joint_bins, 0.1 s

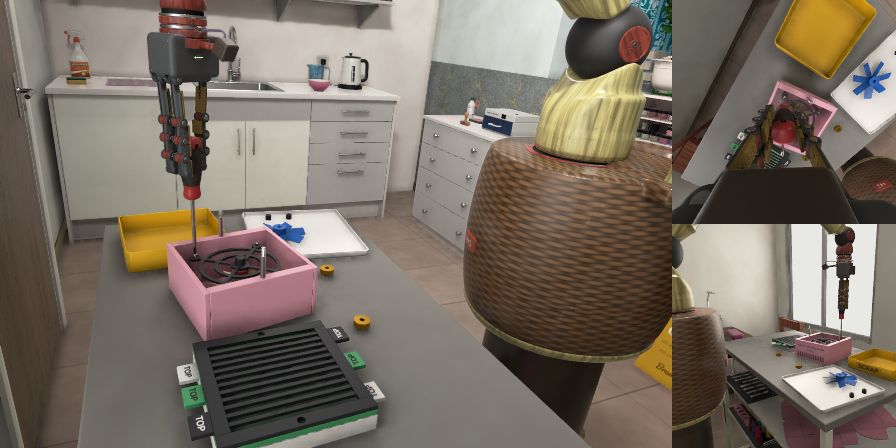R joints -11 36 14 78 1 52 41, 708 130 237, 0 1 -100, -51 -86 -1, 29. Torso joints 368. Camera 510 848 434, -4 -93 -37, -100 2 7

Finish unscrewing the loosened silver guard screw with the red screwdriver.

128 128 128 128 128 129 122 40 128
